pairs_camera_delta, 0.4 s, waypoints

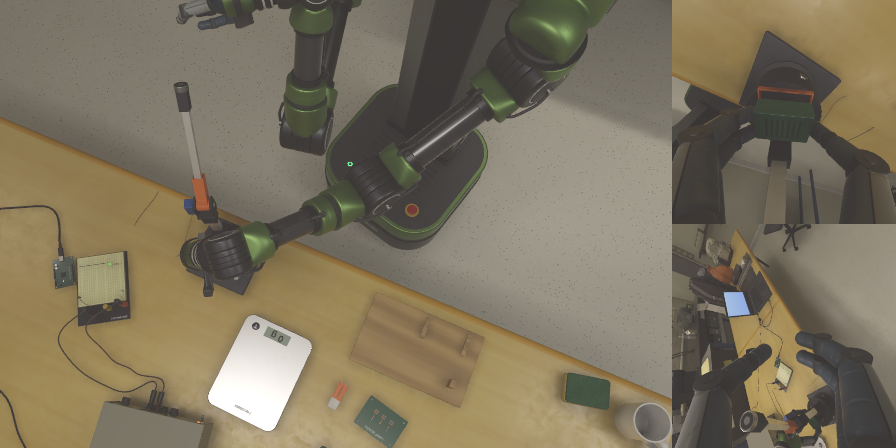R -251 -364 1028, -78 7 63, 59 -27 76, 26, tips 0 -22 145, 12 21 146, -12 21 146. L -260 62 1274, 2 2 100, -100 2 2, 53, tips 0 34 144, 12 -36 147, -12 -36 147. Base. Camera 2130, 0 -28 -96

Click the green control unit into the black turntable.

R: position x=+0 y=+0 z=+0 grip=-1 thumb thumb_x=+0 thumb_y=+1 thumb_z=+0 index index_x=+0 index_y=-1 index_z=+0 middle middle_x=+0 middle_y=+0 middle_z=+0 | L: position x=+1 y=+4 z=+4 rotation rx=-0.5 ry=+0.1 rz=+0.0 grip=-15 thumb thumb_x=+0 thumb_y=-31 thumb_z=-10 index index_x=+0 index_y=+29 index_z=-8 middle middle_x=+0 middle_y=+29 middle_z=-8 | base forward=+0 left=+0 turn_left=+0.0
